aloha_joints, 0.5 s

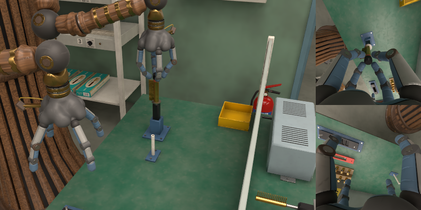R joints 42 38 -77 91 37 -99 -51, 659 -159 973, 0 0 -100, 0 100 0, 195, tips 0 -110 179, 109 0 179, 0 109 179, -109 0 179. L joints -59 36 87 111 -38 -109 -168, 573 287 1032, 0 0 -100, 59 81 0, 33, tips 0 26 179, 26 0 179, 0 -26 178, -27 0 179. Torso joints 599. Camera 1369 -505 1550, -61 61 -50, 71 70 -1
[-1.023, 0.622, 1.519, 1.943, -0.658, -1.897, -2.933, 0.17, 0.000, 0.026, 0.179, 0.026, 0.000, 0.179, 0.000, -0.026, 0.178, -0.027, 0.000, 0.179, 0.726, 0.658, -1.345, 1.590, 0.646, -1.722, -0.894, 1.00, 0.000, -0.110, 0.179, 0.109, 0.000, 0.179, 0.000, 0.109, 0.179, -0.109, 0.000, 0.179, 0.599]

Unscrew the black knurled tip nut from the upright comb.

[-1.026, 0.656, 1.548, 1.941, -0.692, -1.872, -2.828, 0.04, 0.000, 0.020, 0.179, 0.021, 0.000, 0.179, 0.000, -0.020, 0.178, -0.018, 0.000, 0.179, 0.726, 0.658, -1.345, 1.588, 0.646, -1.720, -0.895, 1.00, 0.000, -0.110, 0.179, 0.109, 0.000, 0.179, 0.000, 0.109, 0.179, -0.109, 0.000, 0.179, 0.600]
